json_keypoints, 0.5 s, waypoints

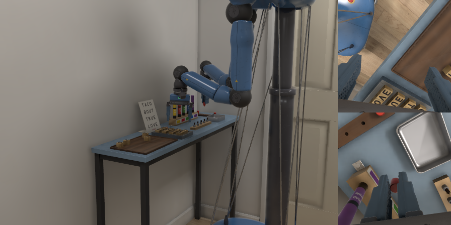R 336 -521 118, 2 -3 -100, -81 58 -3, 14. L 364 118 131, 5 -1 -100, 98 17 4, 94. Base. Camera -66 2035 531, 24 -95 -18, -97 -24 0
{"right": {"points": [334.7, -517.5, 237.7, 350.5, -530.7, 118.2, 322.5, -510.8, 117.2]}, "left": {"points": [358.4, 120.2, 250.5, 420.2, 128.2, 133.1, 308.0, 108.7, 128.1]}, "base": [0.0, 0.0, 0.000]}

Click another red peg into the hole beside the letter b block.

{"right": {"points": [381.1, -333.4, 229.8, 387.3, -337.3, 109.7, 370.1, -327.2, 110.1]}, "left": {"points": [358.7, 119.9, 250.5, 420.4, 127.8, 133.1, 308.2, 108.4, 128.1]}}
